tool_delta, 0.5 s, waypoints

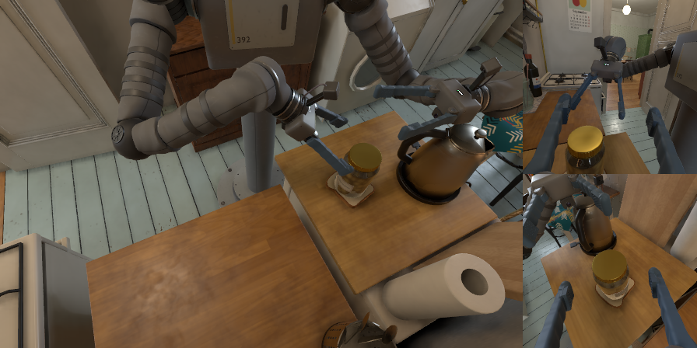R 189 488 371, 77 63 -7, -9 0 -100, 124. L 287 426 418, -99 7 -13, -12 10 99, 124. Camera 700, 0 86 51, 100 0 0

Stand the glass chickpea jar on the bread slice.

R504500481500499500501 L500500500
